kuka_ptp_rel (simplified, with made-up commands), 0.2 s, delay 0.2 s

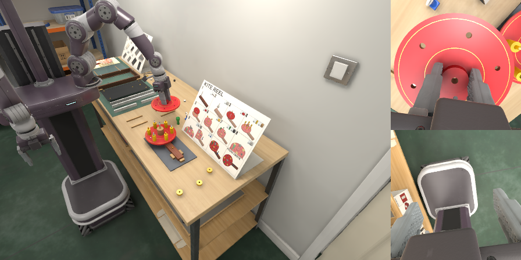R joints -17 16 33 117 0 14 17, 334 -104 100, 0 0 -100, 0 -100 0, 94. L joints 54 15 35 97 8 24 -30, 306 501 144, 13 9 -99, 51 -86 -1, 35. Torso joints 725. Base. Camera 1203 44 755, -62 46 -64, 59 81 0

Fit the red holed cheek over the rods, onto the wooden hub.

L: PTP_REL {A1 -7.58, A2 0.48, A3 -1.30, A4 -1.27, A5 -1.02, A6 2.02, A7 1.54}
L: GRIP(25.0)
